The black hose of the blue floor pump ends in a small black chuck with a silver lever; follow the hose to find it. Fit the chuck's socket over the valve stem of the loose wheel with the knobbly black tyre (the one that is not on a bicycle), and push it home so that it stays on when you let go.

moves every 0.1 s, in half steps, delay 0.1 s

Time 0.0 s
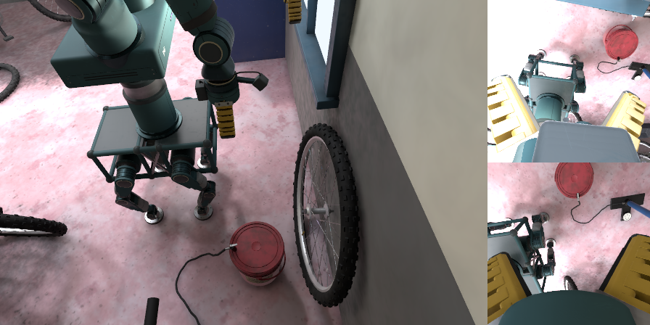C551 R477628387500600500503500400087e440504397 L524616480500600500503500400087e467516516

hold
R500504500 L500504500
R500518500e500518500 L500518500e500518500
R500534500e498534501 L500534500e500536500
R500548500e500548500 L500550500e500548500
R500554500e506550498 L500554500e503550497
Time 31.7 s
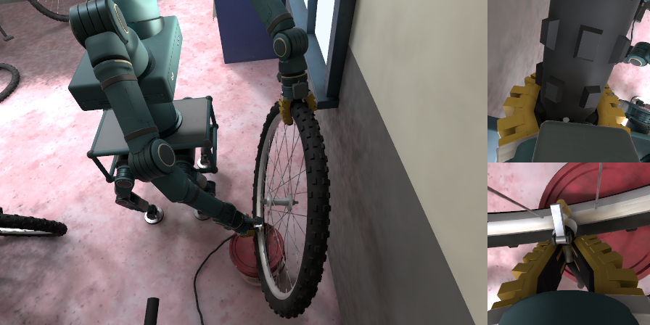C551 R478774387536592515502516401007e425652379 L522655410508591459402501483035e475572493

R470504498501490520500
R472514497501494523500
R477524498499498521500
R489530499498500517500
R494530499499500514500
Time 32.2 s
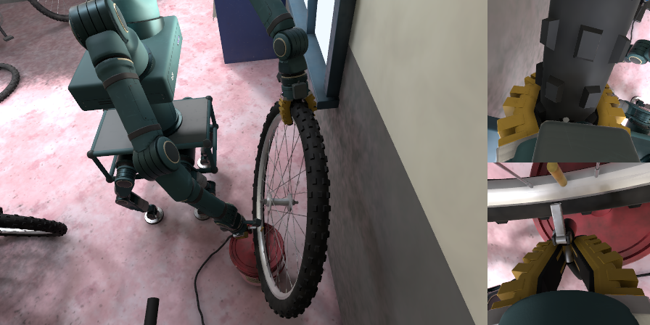C551 R471776387519597517505516401007e428651380 L522655410508591459402501483035e475572493

R497524500499500511500
R497518500499500508500
R500510500
hold
hold
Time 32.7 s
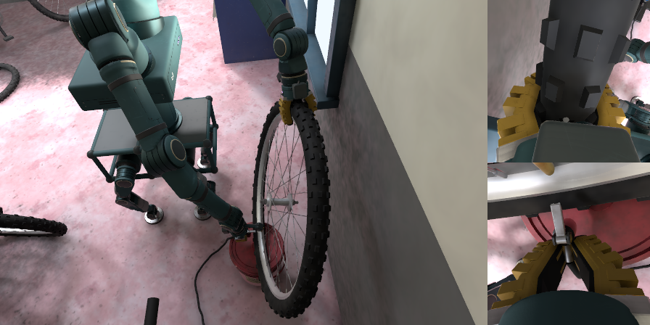C551 R470782387511598517503516401007e430658387 L522655410508591459402501483035e475572493

hold
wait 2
R503500500
R506500501
hold
R503500500
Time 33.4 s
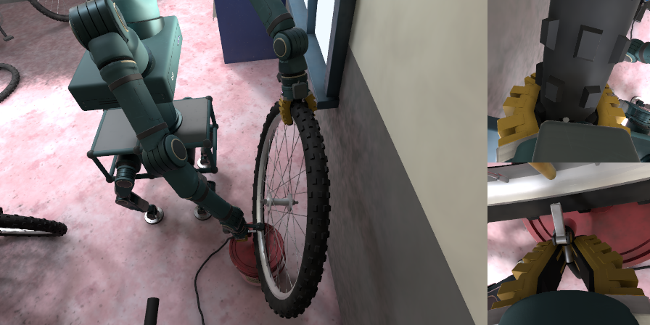C551 R471782387511598517503516401007e430658387 L522655410508591459402501483035e475572493

R503502500
R504502499
R504500499
R503500500
R504500502
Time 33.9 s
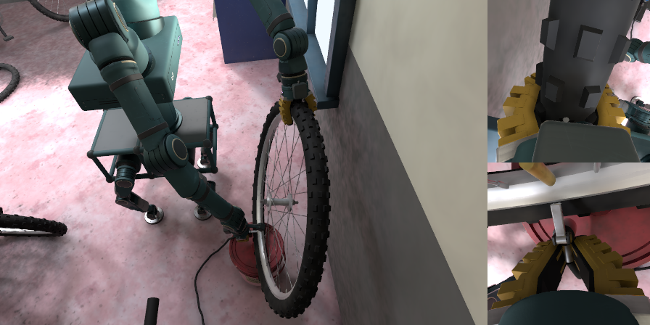C551 R472782387511598516503516401007e430659388 L522655410508591459402501483035e475572493

hold
R503500500
R504502499
R500500500 L500500500500500500500
hold
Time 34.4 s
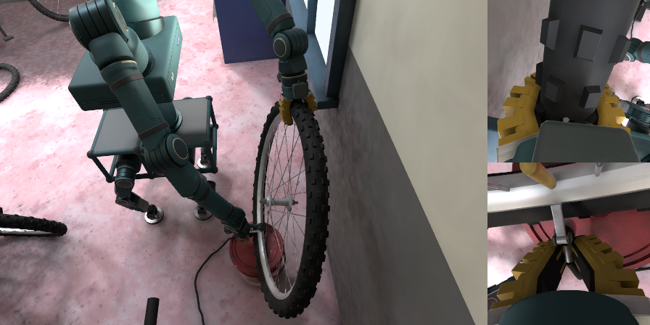C551 R472783387511598517503516401007e431659389 L522655410508591458401501483035e475572493

hold
hold
hold
hold
R500500500499500496500
R502500499500500490500
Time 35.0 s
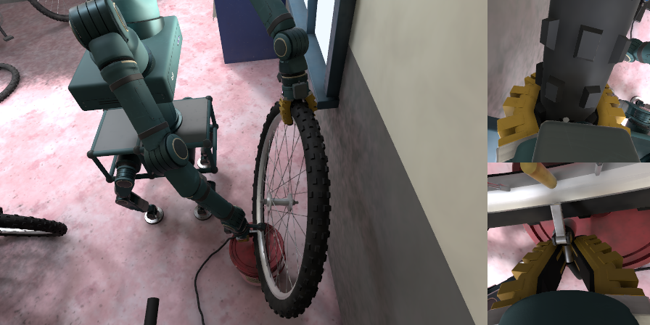C551 R472783387511598516503516401007e431659389 L522655410508591459402501483035e475572493

R503502500500500482500
R504500502501502476500
R504500502501504473500
R503500500503504472500
R503498500503506472500
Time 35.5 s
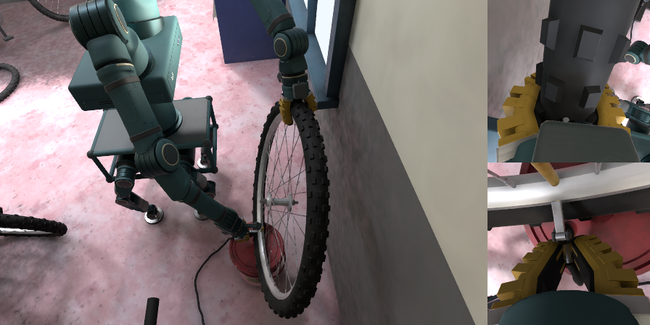C551 R472783387526595516504516401007e423661387 L522655410508591458401501483035e475572493

R502498499501506476500e446524513
R502498499500502484500
R502500499
hold
hold
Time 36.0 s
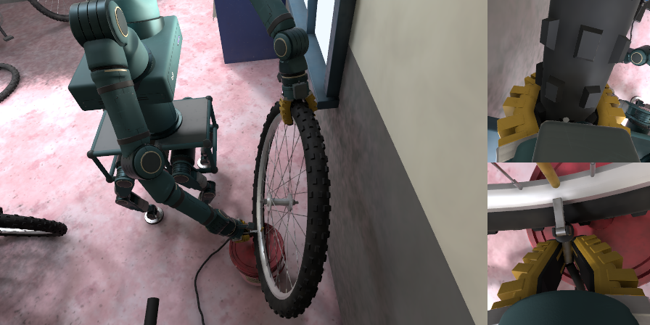C551 R473783387542589516504516401007e411666389 L522655410508591459402501483035e475572493

R497496500498500501500
R497488500
R499476498500498503500
R503464500501498504500
R511456501499498506500
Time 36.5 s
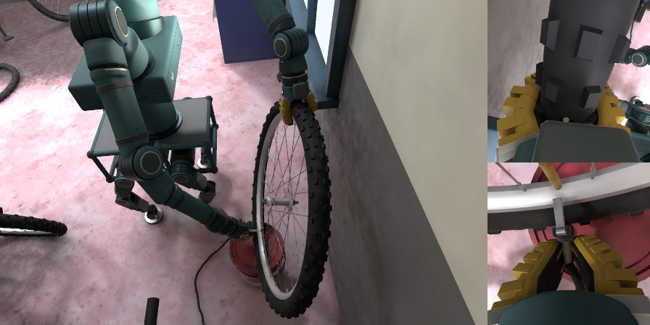C551 R473780387542590516504515401006e412662385 L522655410508591459402501482035e475572493

R521452501499500506500
R528452500501500504500
R531454500501500504500
R531460503
R531468503500500503500
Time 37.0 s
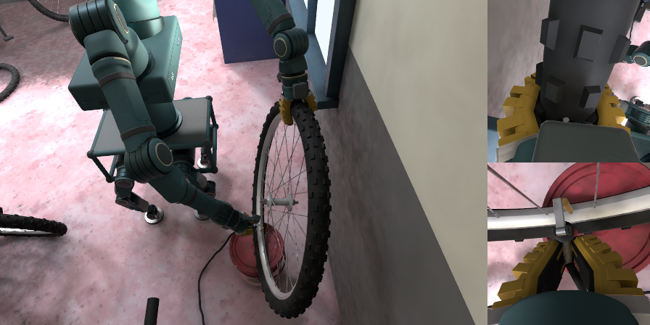C551 R478768387538591516504515401006e427646374 L522655410508591459402501482035e475572493

R528484503
R528498503
R521504501
R516504500
hold
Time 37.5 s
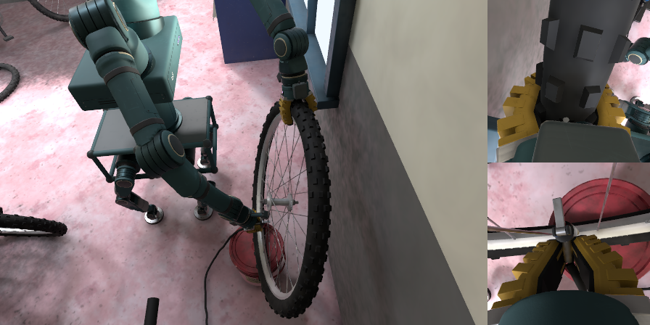C551 R485765387537592516504515401006e434642375 L522655410508591459402501482035e475572493

hold
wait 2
R500500500
R499502498497500500500
R496504498494502499500
R496504498
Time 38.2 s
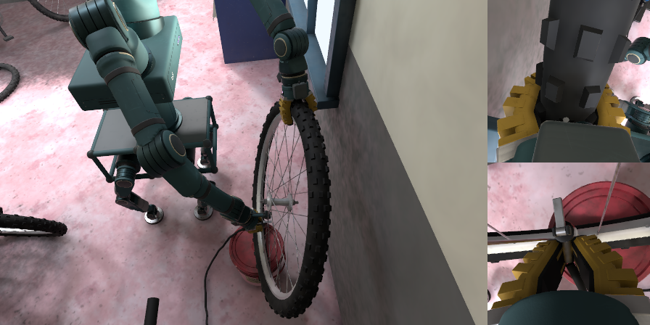C551 R486765387537592515504515401006e435643376 L522655410508591459402501482035e475572493

R497506500
R497506500
R499504498
R500502500
R500502500
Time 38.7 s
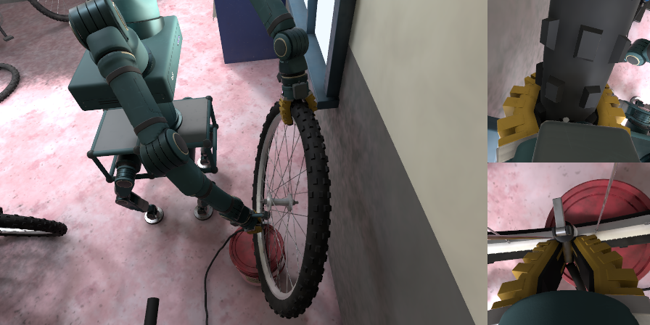C551 R485766387537592513503513401006e436643377 L522655410508591459402501482035e475572493

R501502502
R501504502
R501504502
R500504500
hold
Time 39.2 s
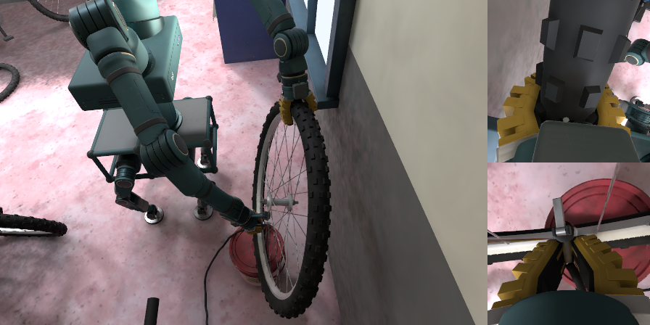C551 R485767387537592513503513401006e435644377 L522655410508591459402501482035e475572493

R500504500
R500506500
R497506500
hold
hold
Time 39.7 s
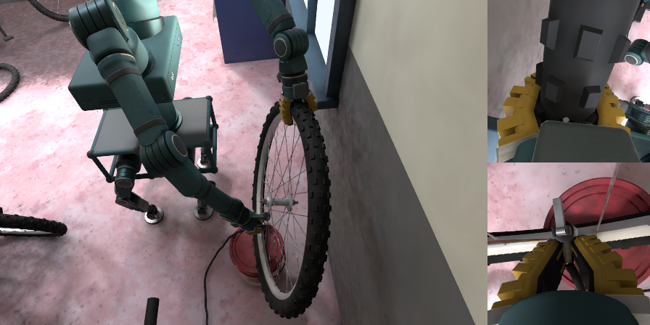C551 R485769387537592513503513401006e434646378 L522655410508591459402501482035e475572493

hold
R503502500
R506504501
R506502501
R506500501
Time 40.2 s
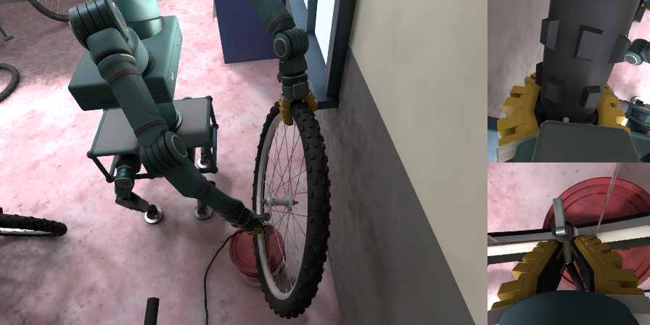C551 R485769387537592513503513401007e434646378 L522655410508591459402501482035e475572493

R506500501
R507498502
R508498501500502500500
hold
R507500502499502498500
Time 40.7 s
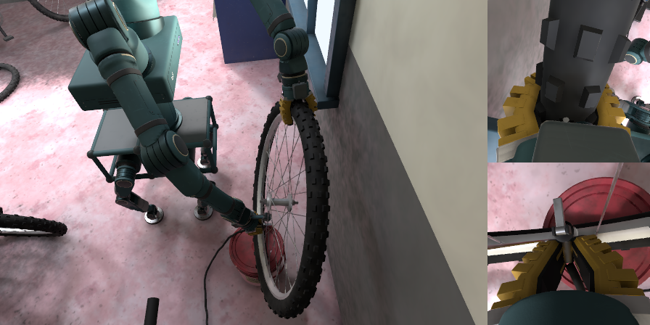C551 R486769387536592513503513401007e435646379 L522655410508591458401501483035e475572493

R506502501
R506504501
hold
R506504501
hold
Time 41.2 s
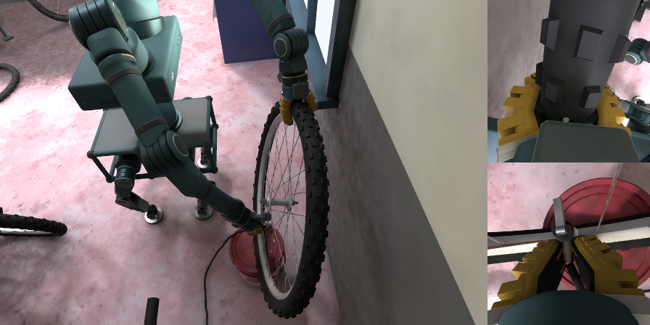C551 R486769387537592513502513401006e435647379 L522655410508590458401501484035e475573493

hold
R506504501
R504504502
R504506502
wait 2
R503508500
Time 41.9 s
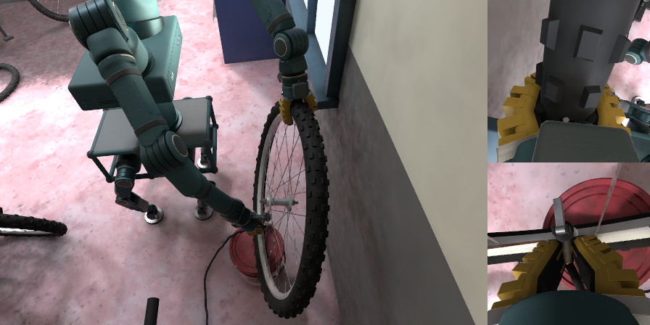C551 R486770387537592513502513401006e434647379 L522655411508590458401501483035e475572493

hold
hold
R501504502
R501500502
R498498501
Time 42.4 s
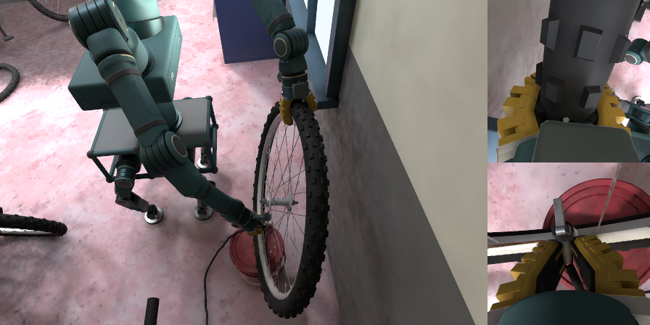C551 R486769387538592513503512401007e434647379 L522655411508590458401501483035e475572493

R498496501
R498496501
R498494501
hold
hold
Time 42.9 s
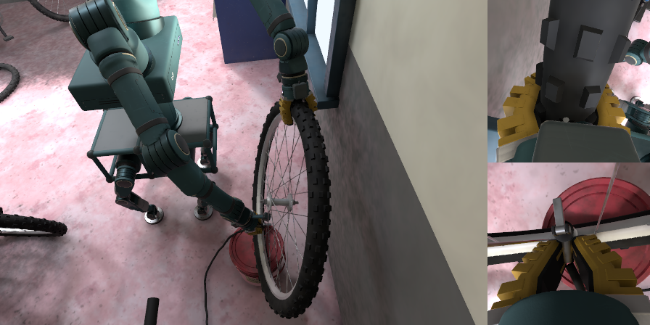C551 R485769387537592512502512401006e436645379 L522655410508591459402501482035e475572493

hold
R500500500500500500500
hold
hold
hold
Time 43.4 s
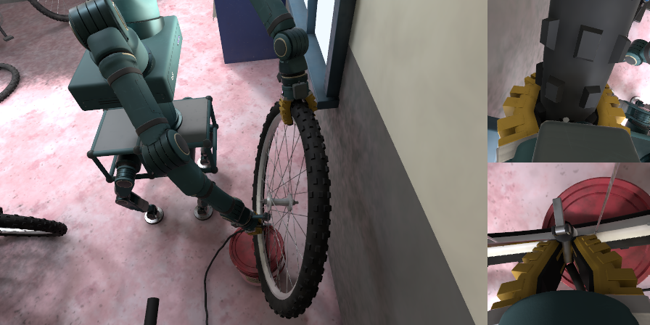C551 R485769387537592512502512401006e436646379 L522655410508591459402501482035e475572493

R500498500500500500511
hold
hold
hold
hold
hold
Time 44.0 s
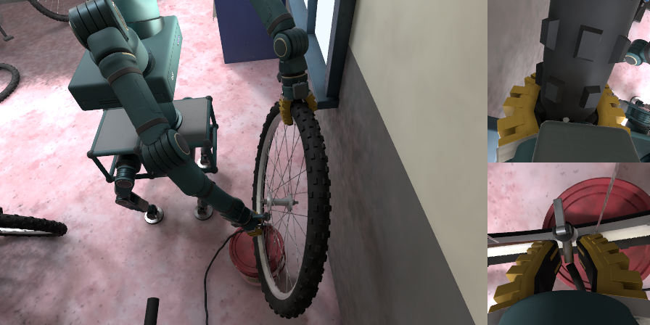C551 R486769387537592512502512401019e436645379 L522655410508591459402501482035e475572493

hold
hold
R499498498
R497490500
R492476499502500499504
R482462497
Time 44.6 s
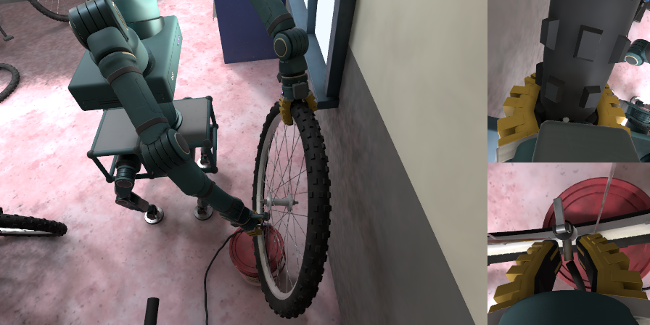C551 R485767387537592512502512401019e437644378 L522655410508591459402501482035e475572493

R469450494500500500510
R456440490
R450430489500500497500
R451418488502502493500
R466408489502502490500
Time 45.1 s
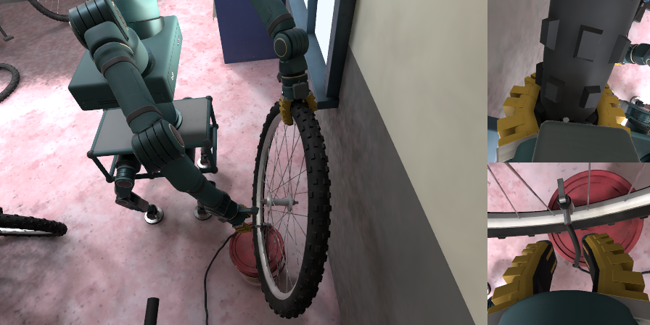C551 R476754385538592512502512401031e438628369 L522655410508591459402501482035e475572493

R483400488503502485500
R494398489504502479500
R498396488502504477500
R500392487502504477500
R501394489505504478500
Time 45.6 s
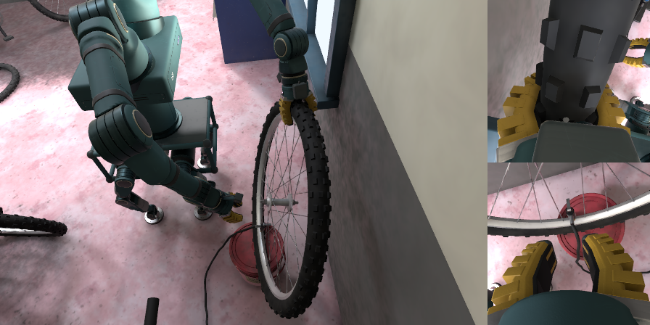C551 R471725382552584512501513401031e428606358 L522655410508591459402501482035e475572493

R500392487504504476500
R501394489504504476500
R506396488504504476500e429436489
R513400484504504476500
R526402481504504473500
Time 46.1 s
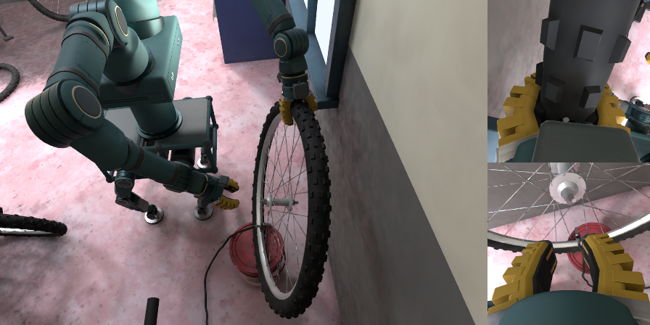C551 R471698378568572511499516401031e412587353 L522655410508591459402501482035e475572493

R545406479503504469500
R559414478503504469500
R567418474503506469500
R568420473505506468500
R567420474505506468500
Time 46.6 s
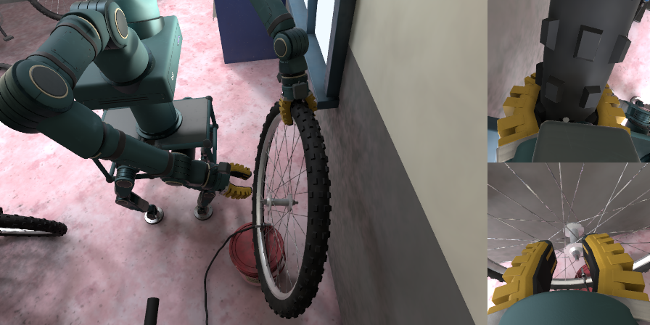C551 R485675373585552509499519402031e403576354 L522655410508591459402501482035e475572493

R565420475503506469500e493498501
R565422475503506469500
R556432477503506472500
R540450486502504480500
R525470493500502487500
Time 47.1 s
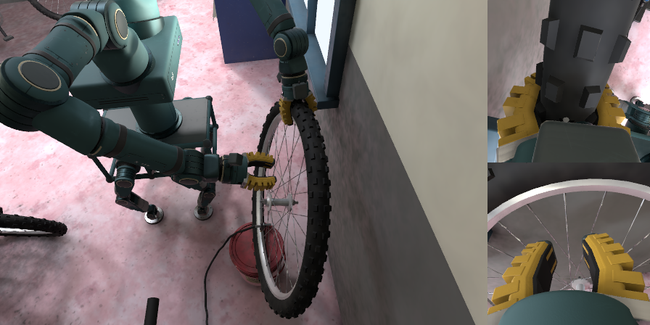C551 R500655366596528506500522402031e402575354 L522655410508591459402501482035e475572493

R512486496
hold
hold
hold
R511504501
R528508503500500500497
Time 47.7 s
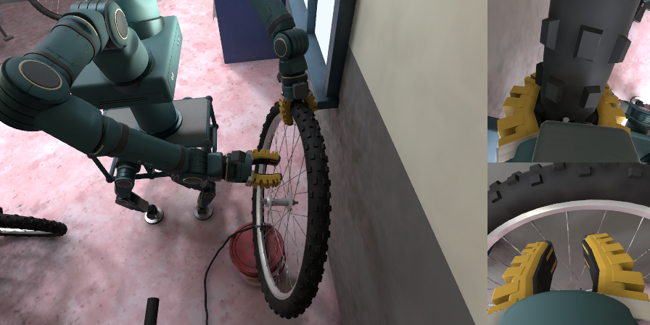C551 R503653366597525505500521402031e403575354 L522655410508591459402501482035e475572493

R552514504
R568518504
R569518503
R561516505500500503493
R547512503
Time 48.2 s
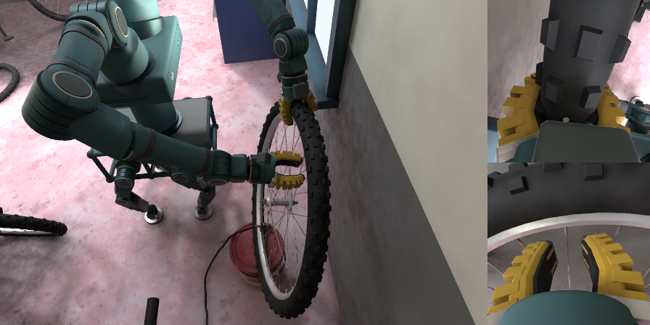C551 R518657366597524506500522402026e413582354 L522655410508591459402501482035e475572493

R535508502
R521506501
R514504501e508512501
Re503508500
hold
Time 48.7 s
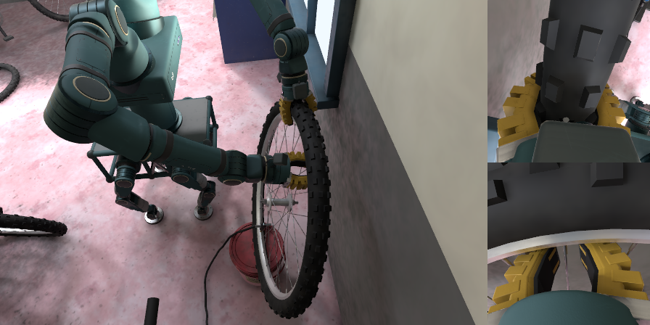C551 R525659367596526506500521402024e419586355 L522655410508591459402501482035e475572493

hold
R500498500500500500476
hold
hold
hold
hold
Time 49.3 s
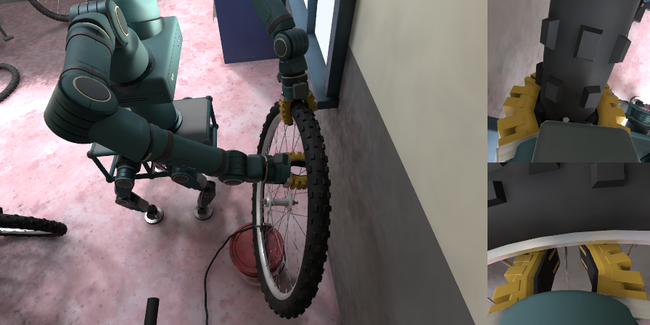C551 R525659367596526506500521402021e419586355 L522655410508591459402501482035e475573493

hold
hold
hold
R492494499500500497500 L492496499500502497500
R483490498501500494500 L480494498501502494500
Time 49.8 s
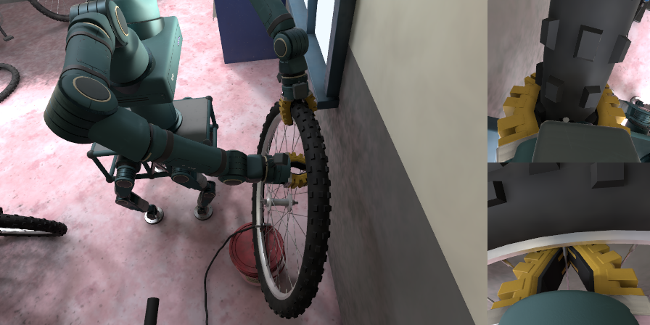C551 R525658367597525506500521402000e419586355 L522655410508591459402501482035e475573493

R466486497501500492500 L463488496501502492500
R452486495501500492500 L448486496501500489500
R439484495500500487500 L435484496501500486500
R431484494500500484500 L427486495503502485500
R428486494502500483500e434504492 L424488495503502485500
